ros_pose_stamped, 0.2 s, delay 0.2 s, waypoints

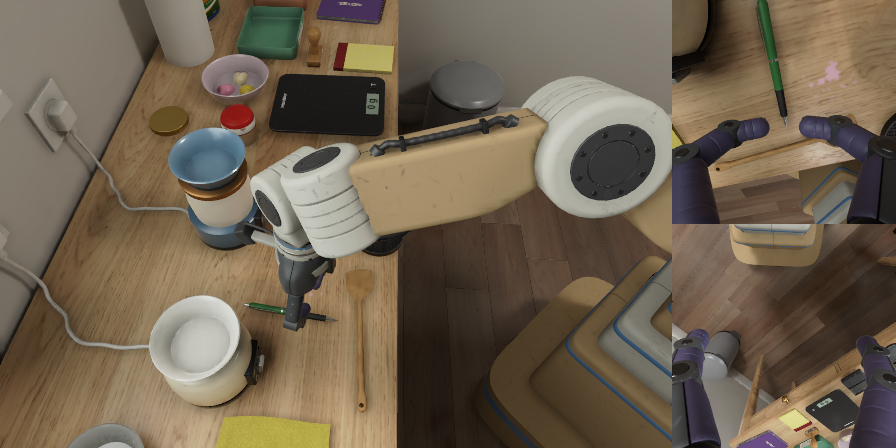R 280 48 307, 0 0 -100, 0 100 0, 126, tips 0 -74 146, 0 74 147. L 439 588 54, 0 0 -100, 51 -86 0, 23, tips 0 20 130, 0 -19 131. Camera 194 740 639, 44 -36 -82, -65 -76 -1
right_pose: {position: {x: 0.2802, y: 0.0484, z: 0.3072}, orientation: {x: 0.000, y: -1.000, z: 0.000, w: 0.001}}
right_gripper: {position: 0.1261}
right_thumb: {thumb_x: 0.0000, thumb_y: -0.0744, thumb_z: 0.1461}
right_index: {index_x: 0.0000, index_y: 0.0736, index_z: 0.1467}
left_pose: {position: {x: 0.4387, y: 0.5878, z: 0.0540}, orientation: {x: -0.964, y: -0.267, z: 0.000, w: 0.001}}
left_gripper: {position: 0.0230}
left_thumb: {thumb_x: 0.0000, thumb_y: 0.0202, thumb_z: 0.1297}
left_index: {index_x: 0.0000, index_y: -0.0194, index_z: 0.1307}

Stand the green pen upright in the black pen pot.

right_pose: {position: {x: 0.2800, y: 0.0480, z: 0.3071}, orientation: {x: 0.000, y: -1.000, z: -0.001, w: 0.001}}
left_pose: {position: {x: 0.4252, y: 0.5798, z: 0.0437}, orientation: {x: -0.957, y: -0.290, z: 0.000, w: 0.000}}
left_gripper: {position: 0.0233}
left_thumb: {thumb_x: 0.0000, thumb_y: 0.0204, thumb_z: 0.1299}
left_index: {index_x: 0.0000, index_y: -0.0199, index_z: 0.1309}
